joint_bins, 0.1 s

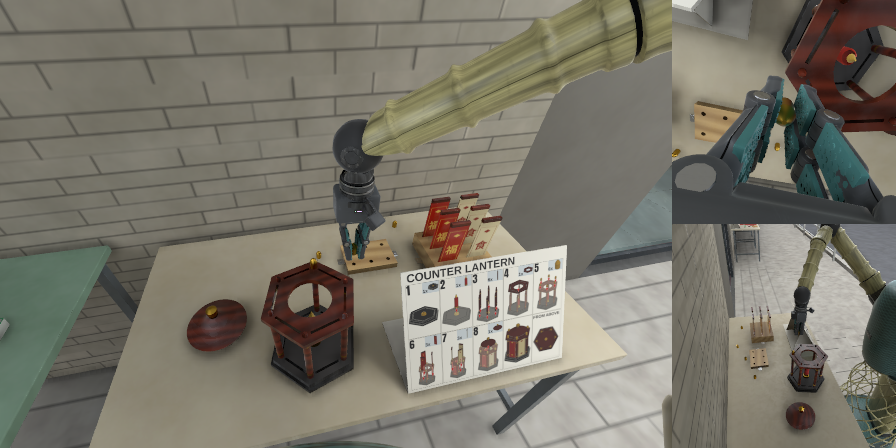R joints 139 27 44 122 -58 -56 62, 587 -66 311, 1 0 -100, -9 100 0, 14. Torso joints 682. Base. Head -3 40. Camera 135 -5 759, 76 -4 -65, -5 -100 0

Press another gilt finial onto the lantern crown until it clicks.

126 124 126 131 124 136 136 0 127 128 128 128 128 128
